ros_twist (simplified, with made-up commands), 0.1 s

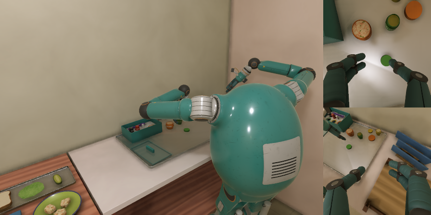R 476 -192 256, 41 49 -77, 76 -65 0, 53, tips 0 -36 145, 12 34 147, -12 35 147. L 468 173 91, 27 1 -96, 10 -99 1, 53, tips 0 35 145, 12 -34 146, -12 -34 147. Base. Camera -783 638 689, 90 -24 -35, -28 -96 -6

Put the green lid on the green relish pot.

right_twist: {linear: {x: 0.000, y: 0.000, z: 0.000}, angular: {x: 0.00, y: 0.00, z: 0.00}}
right_gripper: {position: 0.053}
right_thumb: {thumb_x: 0.000, thumb_y: 0.000, thumb_z: 0.000}
right_index: {index_x: 0.000, index_y: 0.000, index_z: 0.000}
right_middle: {middle_x: 0.000, middle_y: 0.000, middle_z: 0.000}
left_twist: {linear: {x: -0.017, y: -0.101, z: -0.068}, angular: {x: -0.03, y: 0.58, z: -0.37}}
left_gripper: {position: 0.053}
left_thumb: {thumb_x: 0.000, thumb_y: 0.000, thumb_z: 0.000}
left_index: {index_x: 0.000, index_y: 0.000, index_z: 0.000}
left_middle: {middle_x: 0.000, middle_y: 0.000, middle_z: 0.000}
cmd_vel: {linear: {x: 0.000, y: 0.000}, angular: {z: 0.00}}
